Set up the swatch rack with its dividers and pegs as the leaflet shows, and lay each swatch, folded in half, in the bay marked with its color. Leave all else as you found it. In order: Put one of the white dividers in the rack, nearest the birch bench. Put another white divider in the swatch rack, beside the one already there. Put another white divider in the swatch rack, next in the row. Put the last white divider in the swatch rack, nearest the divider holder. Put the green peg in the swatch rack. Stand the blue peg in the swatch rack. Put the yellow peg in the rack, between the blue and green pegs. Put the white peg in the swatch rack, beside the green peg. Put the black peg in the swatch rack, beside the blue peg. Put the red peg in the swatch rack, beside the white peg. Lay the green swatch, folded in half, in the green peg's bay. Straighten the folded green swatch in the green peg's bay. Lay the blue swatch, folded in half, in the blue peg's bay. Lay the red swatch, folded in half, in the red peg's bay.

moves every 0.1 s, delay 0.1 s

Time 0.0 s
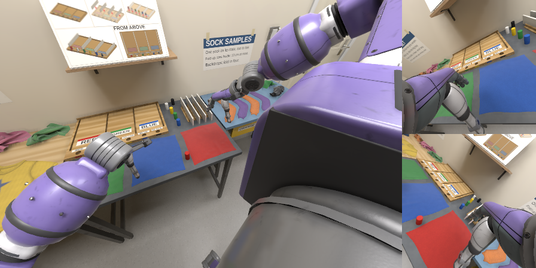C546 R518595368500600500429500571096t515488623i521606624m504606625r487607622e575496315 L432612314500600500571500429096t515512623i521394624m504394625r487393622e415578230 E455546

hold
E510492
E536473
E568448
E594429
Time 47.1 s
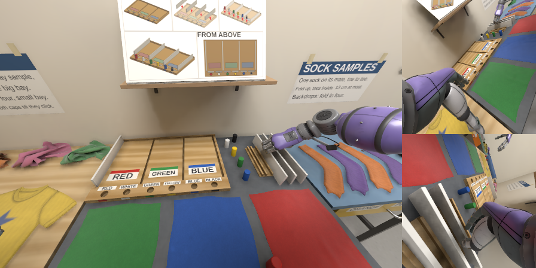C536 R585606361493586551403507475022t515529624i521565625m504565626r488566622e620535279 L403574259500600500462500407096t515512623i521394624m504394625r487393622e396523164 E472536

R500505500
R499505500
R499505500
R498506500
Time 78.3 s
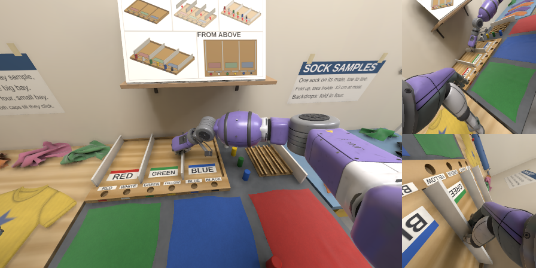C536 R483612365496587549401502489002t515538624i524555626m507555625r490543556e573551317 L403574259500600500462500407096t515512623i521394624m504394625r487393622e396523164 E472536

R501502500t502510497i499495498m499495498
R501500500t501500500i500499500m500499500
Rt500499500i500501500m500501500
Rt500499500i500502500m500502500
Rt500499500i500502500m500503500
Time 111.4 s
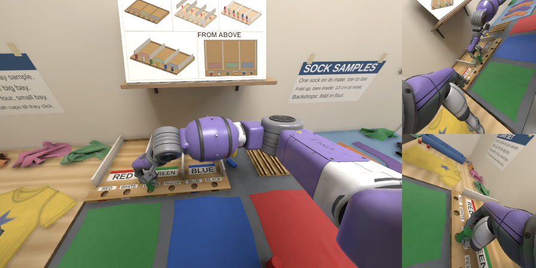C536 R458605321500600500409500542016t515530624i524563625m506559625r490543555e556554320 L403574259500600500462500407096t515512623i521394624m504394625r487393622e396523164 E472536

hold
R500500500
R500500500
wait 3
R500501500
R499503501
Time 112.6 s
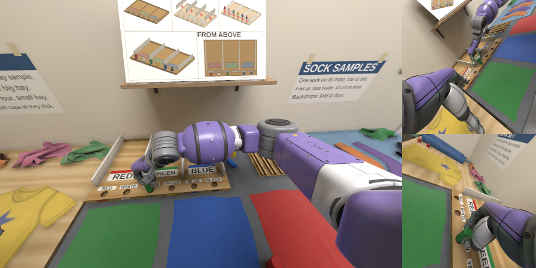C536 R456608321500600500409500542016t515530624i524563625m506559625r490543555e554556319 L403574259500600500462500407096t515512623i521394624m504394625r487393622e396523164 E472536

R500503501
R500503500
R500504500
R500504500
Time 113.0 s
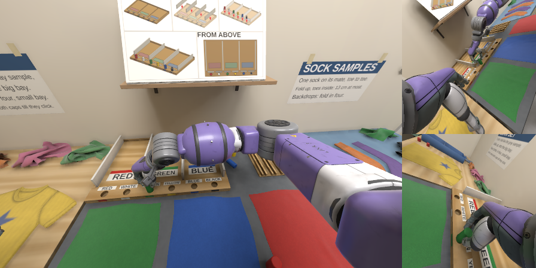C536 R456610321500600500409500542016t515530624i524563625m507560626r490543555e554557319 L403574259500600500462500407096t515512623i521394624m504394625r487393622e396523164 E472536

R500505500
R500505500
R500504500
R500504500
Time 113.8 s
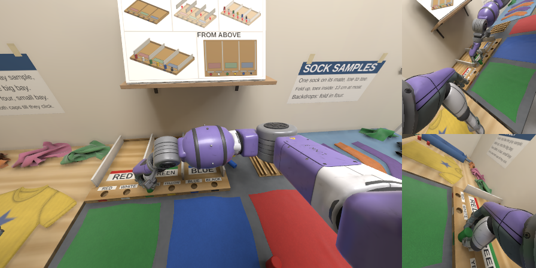C536 R456613321499600500409499542015t515530624i524562625m507559626r490543555e554559318 L403574259500600500462500407096t515512623i521394624m504394625r487393622e396523164 E472536

R500500500
hold
hold
hold
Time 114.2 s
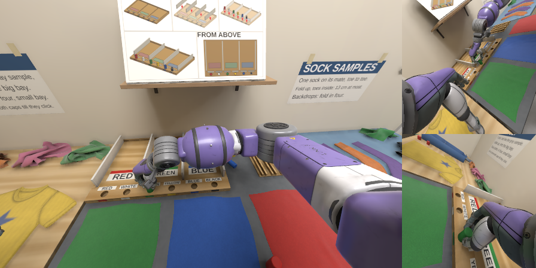C536 R456613321500600500409500542015t514530624i524562625m507559626r490543555e554559318 L403574259500600500462500407096t515512623i521394624m504394625r487393622e396523164 E472536

hold
hold
Rt503521493i498489496m499490495r500500501
R500502499t504531487i497484493m499485492
R500503500
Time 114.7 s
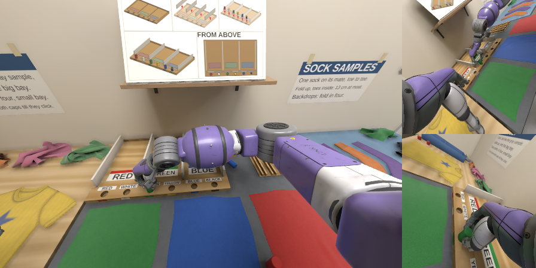C536 R456613321500600500409500542015t514530624i524562625m506559625r490543556e554559318 L403574259500600500462500407096t515512623i521394624m504394625r487393622e396523164 E472536

R501504500t505532487i497484494m499484493
R501505499t505532486
R500506499
R500508500
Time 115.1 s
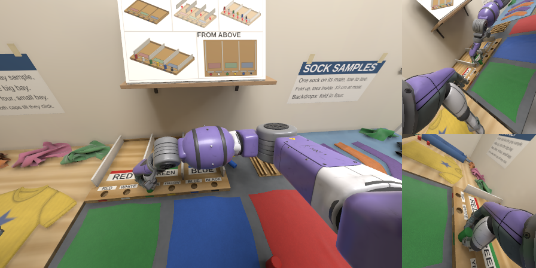C536 R456613321499600501409499542014t515531624i523562625m506559625r490543556e554559318 L403574259500600500462500407096t515512623i521394624m504394625r487393622e396523164 E472536

R500509500
R501510500
hold
Rt504533486m499484491r500500499
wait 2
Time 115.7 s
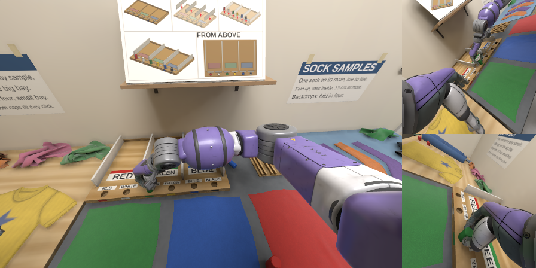C536 R456613322499600501409499542013t514531624i523562625m504556625r490543556e554559318 L403574259500600500462500407096t515512623i521394624m504394625r487393622e396523164 E472536

R500507500m502489494
R500505500
R500503500
R500501499
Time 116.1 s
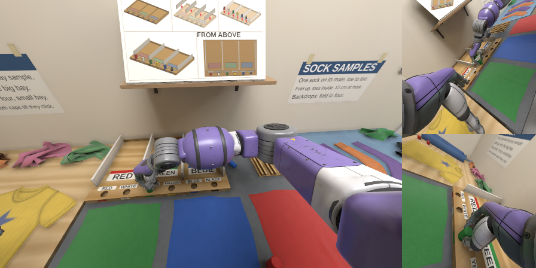C536 R456613322499600500409499542012t514532624i524563625m505554623r490543555e554559318 L403574259500600500462500407096t515512623i521394624m504394625r487393622e396523164 E472536

R499499499i497482493m501491495
R499498499
R499497499
R499496499t507527489i496477492m499492497
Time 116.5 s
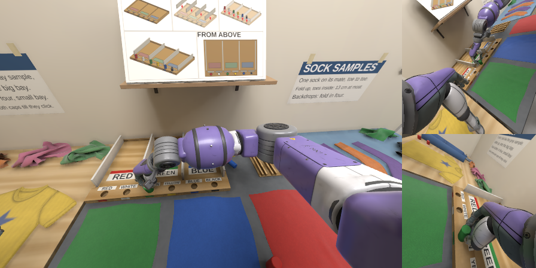C536 R457612322500600501409499542000t512541621i523562625m506550621r490543555e554559318 L403574259500600500462500407096t515512623i521394624m504394625r487393622e396523164 E472536

R500498496t506521490i498484494
Rm499489496
Rt505519490i499486495m499487494
hold
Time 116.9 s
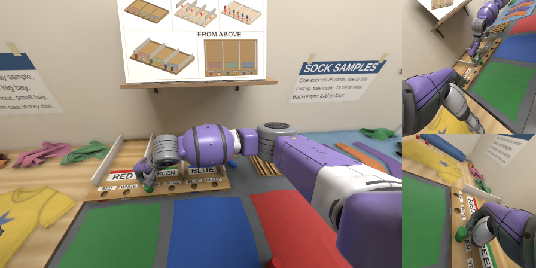C536 R457612322500600501410499543000t514547620i523557624m507552623r490543555e554558318 L403574259500600500462500407096t515512623i521394624m504394625r487393622e396523164 E472536

Rt504519490i498485494
Rt504520490i498485494m496486493
hold
Rt504520490i497484494m497485493
R500499499500500500500t504520490
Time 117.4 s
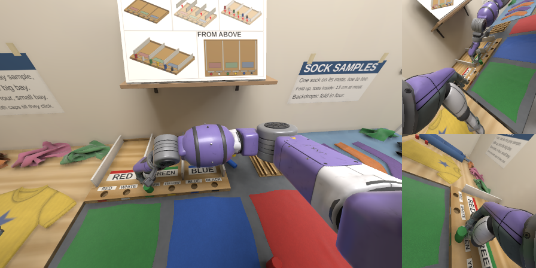C536 R456612323499600501410499543000t515547620i524556625m507552624r490543555e554558318 L403574259500600500462500407096t515512623i521394624m504394625r487393622e396523163 E472536

hold
Ri496484493m500490494
Rm500494497
Rt502515492
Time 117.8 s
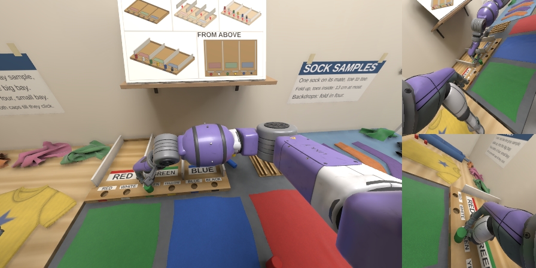C536 R456611323499600501410499543000t516553618i524555625m505541619r490543555e554558318 L403574259500600500462500407096t515512623i521394624m504394625r487393622e396523164 E472536

R500500500500500500500i496483493
hold
Rt502515490
Rm499495498
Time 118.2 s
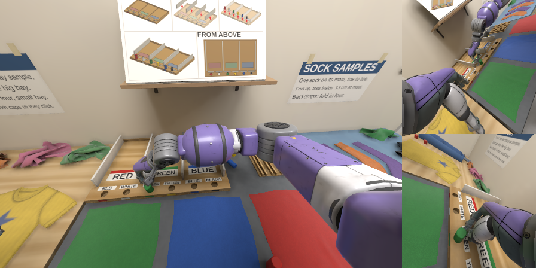C536 R456611324499600501410499543000t516553619i524555625m505540619r490543555e554558318 L403574259500600500462500407096t515512623i521394624m504394625r487393622e396523164 E472536

R500500500i496484494
Rt501515490i497485494
Rm498496498
hold
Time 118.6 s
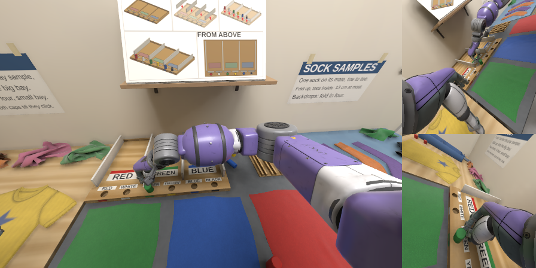C536 R456611324499600501410499543000t517552619i526553625m505539620r490543555e554558318 L403574259500600500462500407096t515512623i521394624m504394625r487393622e396523164 E472536

Ri494490496m498497497
Rt500514491i494490496
Rt500508494i496493497m498502499r500500501
Rt498488502i500506501m499517504r500499505
Rt498467506i501524504m501534506
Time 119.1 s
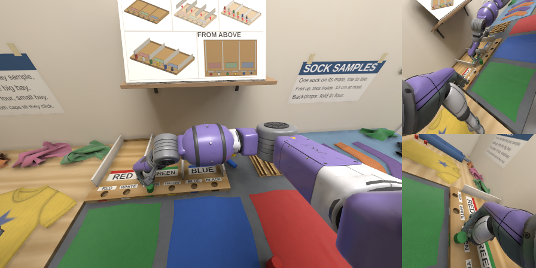C536 R456611324499600501410499543000t517553618i527551625m505539619r490543556e554558318 L403574259500600500462500407096t515512623i521394624m504394625r487393622e396523164 E472536

Rt499462507i500522503m500534505r500497507
Rt500463506i500518501m501522502r500498507
Rt502476502i498508498m501509500r500499505
Rt500495501i498504499
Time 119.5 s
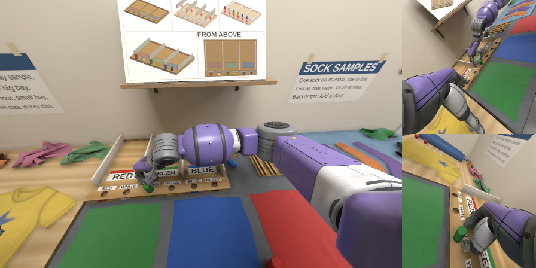C536 R456611323500600501410499543040t515519624i527573628m504575625r490540564e554558318 L403574259500600500462500407096t515512623i521394624m504394625r487393622e396523164 E472536

Rt500503500
Rt500506500i499500499
Rm500499501
Rt500502500i499500499
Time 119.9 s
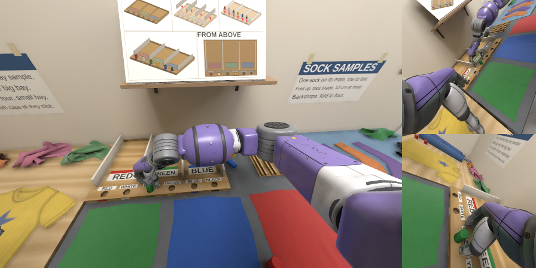C536 R456611324499600501410499543048t515514624i525577627m505577624r490540566e554558318 L403574259500600500462500407096t515512623i521394624m504394625r487393622e396523164 E472536

Ri499500500m501499500
Rt500501500m501500500
Rt500502500i500499500m501500500
hold
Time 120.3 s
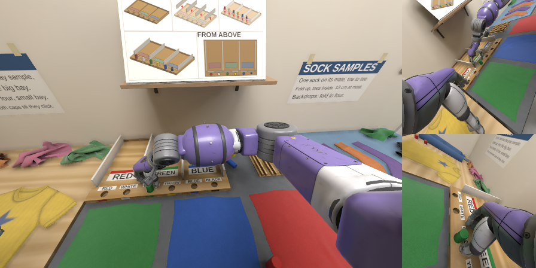C536 R456611324499600501410499543045t515516624i524577626m506576625r490540566e554558318 L403574259500600500462500407096t515512623i521394624m504394625r487393622e396523164 E472536

Rt500501500
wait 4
R501493496499499499500t500501500i499498500m500499500
R501484492t500506499i499496499m500497499r500500499
R503473495500499500500t500501500i500498500m500499500r500501500
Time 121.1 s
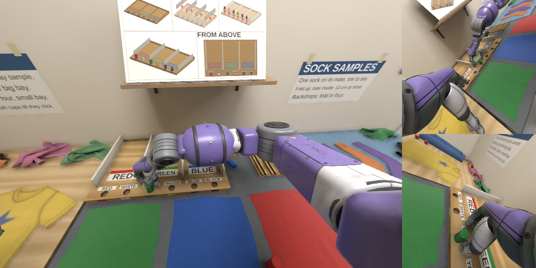C536 R456610323500600501409500542043t515518624i524576626m506576625r490540566e554558319 L403574259500600500462500407096t515512623i521394624m504394625r487393622e396523164 E472536

R508468500502497500500t500506499i500497499m500497499r500500499
R519476505505494500500t500499500i500501500m500500501r500500501
R531487507507491501500i500501500
R537494509508489501500t500497501e542489495
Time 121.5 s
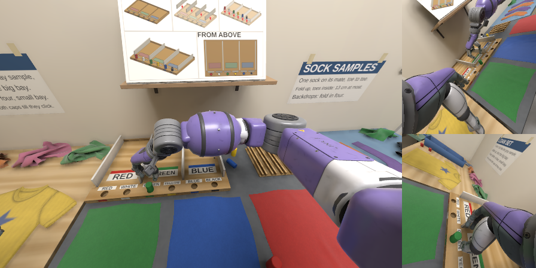C536 R461599323500600504408498538036t515522624i523572625m506574625r490540565e559552320 L403574259500600500462500407096t515512623i521394624m504394625r487393622e396523164 E472536

R537498509508488501500
R537499509508489501500
R537499510508489500500
R538498510509489500500
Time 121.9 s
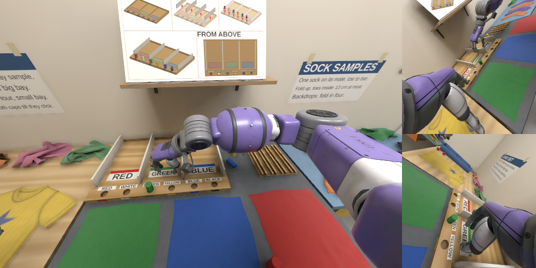C536 R476597327496599517403492521040t515519624i524574625m507575626r490540566e577548316 L403574259500600500462500407096t515512623i521394624m504394625r487393622e396523164 E472536

R538498509509489501500
R538499509508489501500
R538499510508489501500
R537498510509489501500
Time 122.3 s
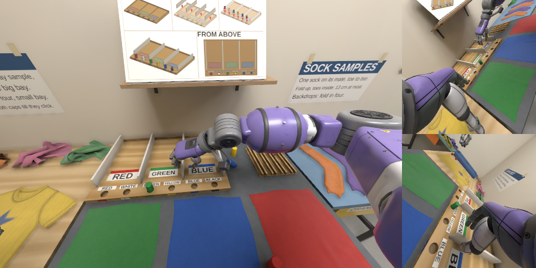C536 R493596331491595529401490503040t515519624i524574625m506575626r490540566e595545307 L403574259500600500462500407096t515512623i521394624m504394625r487393622e396523164 E472536

R537499510509489500500
R535500511509489500500
R534501512509488501500
R532501512509488501500
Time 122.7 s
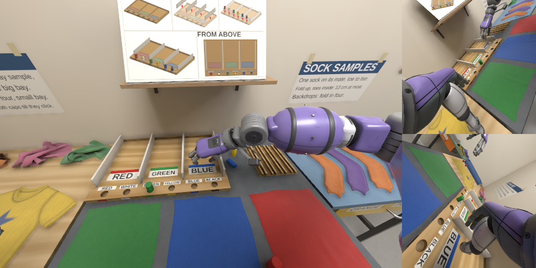C536 R509595336484590539402489485040t515519624i524574625m506575626r490540566e608540296 L403574259500600500462500407096t515512623i521394624m504394625r487393622e396523164 E472536

R530502513509489500500
R529502513508489500500
R529502513508488501500
R530502514509488501500
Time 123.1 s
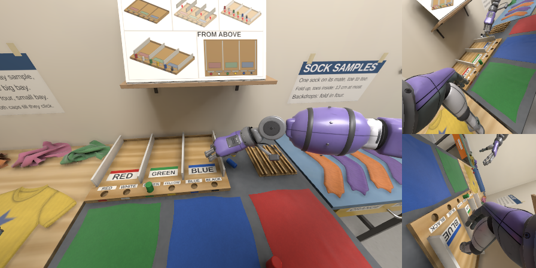C536 R522595342476585547406491467040t515519624i524574625m506575626r490540566e614538289 L403574259500600500462500407096t515512623i521394624m504394625r487393622e396523164 E472536

R530502513509488501500
R529502513509489501500
R528504513509489501500
R527511512509489500500
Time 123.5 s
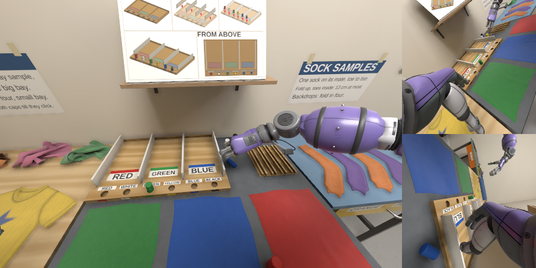C536 R535596348465577553413495451040t515519624i524574625m506575626r490540566e617536284 L403574259500600500462500407096t515512623i521394624m504394625r487393622e396523164 E472536

R522517510507492500500
R513521506504495500500
R504520502
R500512500
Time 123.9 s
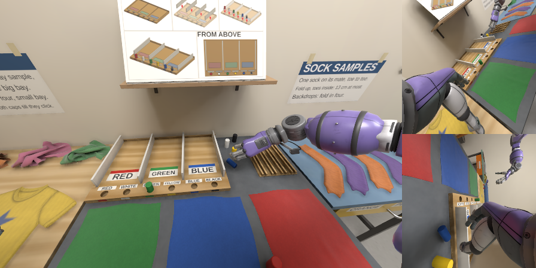C536 R544602352458572555420499440040t515519624i524574625m506575626r490540566e617537285 L403574259500600500462500407096t515512623i521394624m504394625r487393622e396523164 E472536

hold
hold
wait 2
R500501500
R500503500
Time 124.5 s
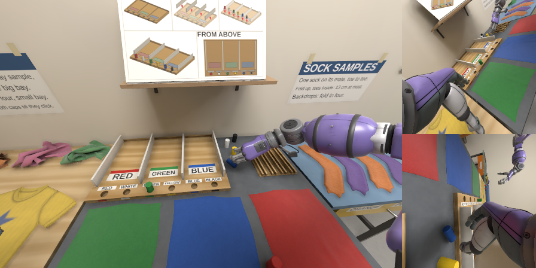C536 R544605352458572555420500440040t515519624i524574625m506575626r490540566e616538286 L403574259500600500462500407096t515512623i521394624m504394625r487393622e396523164 E472536

R500505500501500500500
R499506500
R499506500
R500506500
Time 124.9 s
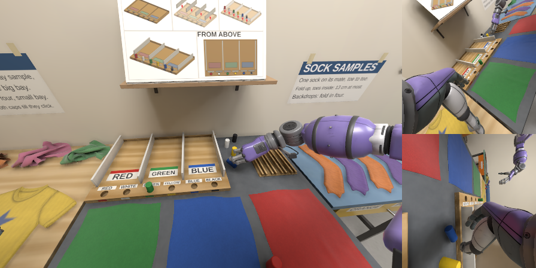C536 R544607352458571556420500440040t515519624i524574625m506575626r490540566e616538286 L403574259500600500462500407096t515512623i521394624m504394625r487393622e396523164 E472536

R500506500
R500506500
R500506500
R500506500
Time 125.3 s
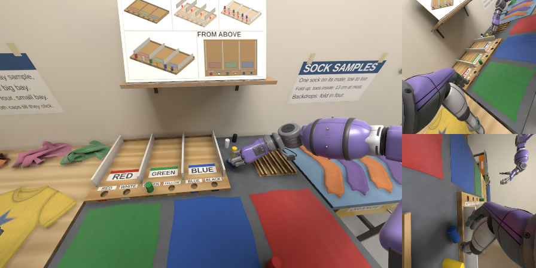C536 R544610352458571556420500440040t515519624i524574625m506575626r490540566e615539287 L403574259500600500462500407096t515512623i521394624m504394625r487393622e396523164 E472536

R500506500501500500500
R500505500
R500505500
R500506500
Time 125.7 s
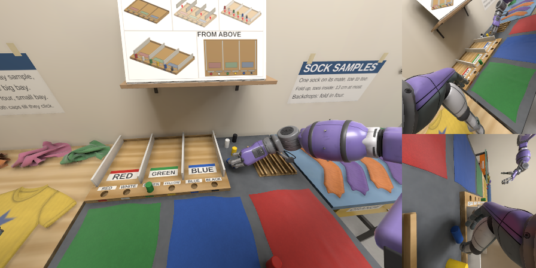C536 R544612352458571557420501440040t515519624i524574625m506575626r490540566e615540288 L403574259500600500462500407096t515512623i521394624m504394625r487393622e396523164 E472536

R500506500
R500506501
R500505501
R500505500
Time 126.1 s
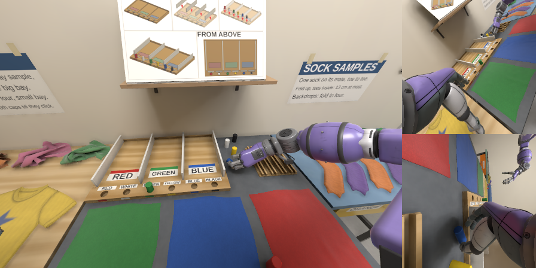C536 R544615352458571557420501440040t515519624i524574625m506575626r490540566e614541288 L403574259500600500462500407096t515512623i521394624m504394625r487393622e396523164 E472536

R500506500
R500506500
R500506500
R500505500
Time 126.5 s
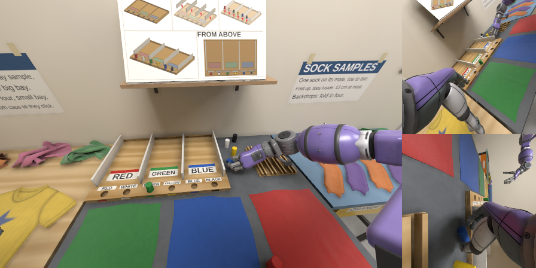C536 R544617353458571557420501440040t515519624i524574625m506575626r490540566e614541289 L403574259500600500462500407096t515512623i521394624m504394625r487393622e396523164 E472536

hold
hold
Rt500502500i500499500m500498500
Rt500506500i500495500m500494500
hold
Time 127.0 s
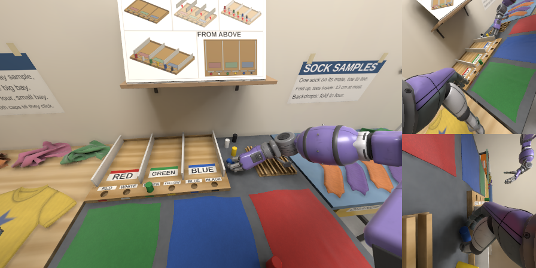C536 R544619353458571557420501440039t515520624i524574625m506574626r490540566e613542290 L403574259500600500462500407096t515512623i521394624m504394625r487393622e396523164 E472536

Rt500505500i500495500m500494500
Rt500504500i500495500m500494500
Rt500504500m500494500
Rt500504500i500495500m500494500
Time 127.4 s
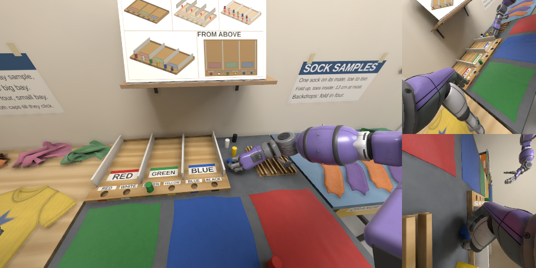C536 R544618353458571557420501440026t515526625i524567625m506567626r490540566e613542290 L403574259500600500462500407096t515512623i521394624m504394625r487393622e396523164 E472536

Rt500505500i500495500m500494500
Rt499505500i500495500m500494500
Rt499500500i500500499m500494500
Ri500500499m500494499
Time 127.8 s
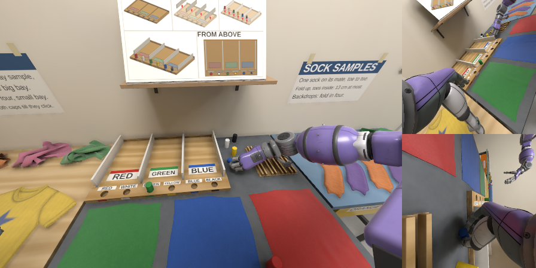C536 R544618353458571557420501440016t515530625i524563626m506559626r490540566e613542290 L403574259500600500462500407096t515512623i521394624m504394625r487393622e396523164 E472536

Rt501507498i500497499m500497498r500500499
Rt501512497i499494499m499496497r500500497
Rt502515496i499493499m499495497
Rr500500497
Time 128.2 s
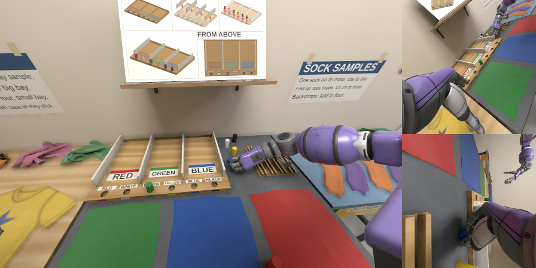C536 R544618353458571557420501440014t514530624i524562625m506558626r490540565e613542290 L403574259500600500462500407096t515512623i521394624m504394625r487393622e396523164 E472536

Rt503512497m500494497r500500497
Rt503511497i499493498
Rr500500497
hold
Rm500496499r500501497
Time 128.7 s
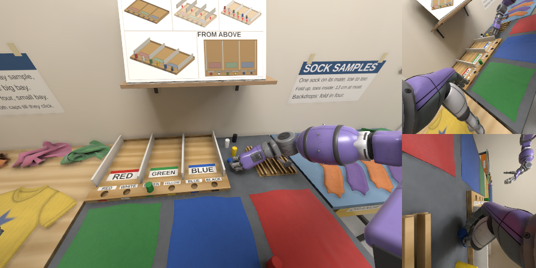C536 R544618353458570557420501440011t513533624i524561625m506556624r490540560e613542290 L403574259500600500462500407096t515512623i521394624m504394625r487393622e396523164 E472536

R500500500
R500497500
R500495500i499493498r500501498
R499494500i499492498m500498499
